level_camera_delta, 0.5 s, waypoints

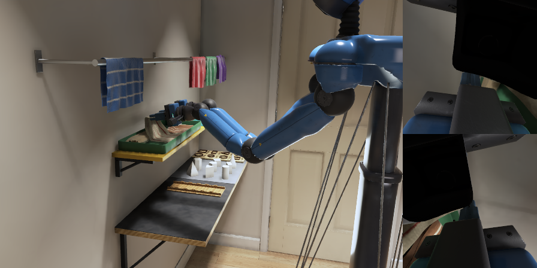R -179 276 1669, -96 17 20, -17 -98 5, 3. L -208 279 1568, -93 18 33, 17 98 -5, 3. Base. Camera 1468, 0 22 98, 100 -2 0

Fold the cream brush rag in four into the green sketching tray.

R517511496493499472497 L519510495493500473497 B500500500
